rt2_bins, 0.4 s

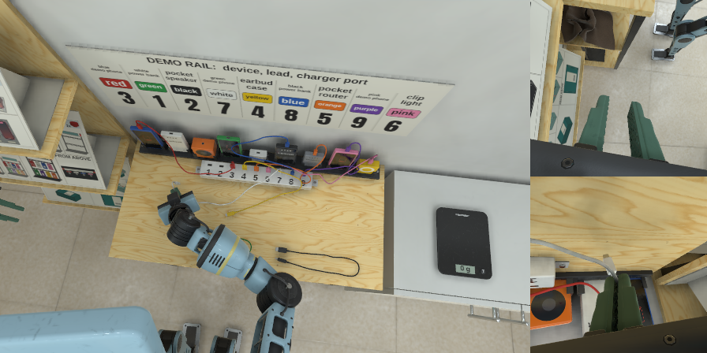R 582 70 74, 62 41 -67, -55 84 1, 2. L 444 480 168, -6 -41 -91, -99 12 1, 22. Base. Camera 343 -249 1123, 30 4 -95, 12 -99 0

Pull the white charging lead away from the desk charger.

0 119 127 116 127 129 127 255 128 128 128 128 128 128 203 128 128 128
